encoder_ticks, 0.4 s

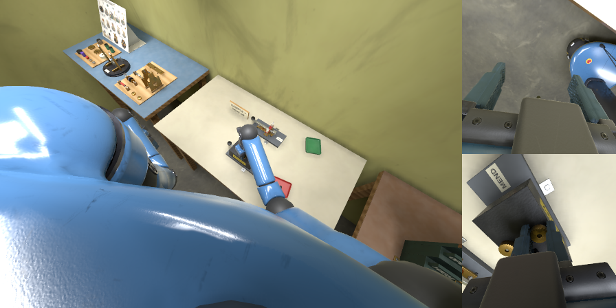R joints -40 19 84 0 -103 167, 440 89 95, 0 0 -100, -80 60 0, 23. L joints 60 15 95 0 -110 -60, 300 596 123, 0 0 -100, 0 -100 0, 94. Torso joints 801. Base. Camera 87 23 855, 40 16 -90, 38 -93 0
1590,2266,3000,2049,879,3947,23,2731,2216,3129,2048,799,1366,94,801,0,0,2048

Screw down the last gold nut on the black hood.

1590,2266,2999,2050,879,3949,38,2731,2216,3129,2048,799,1366,94,801,0,0,2048
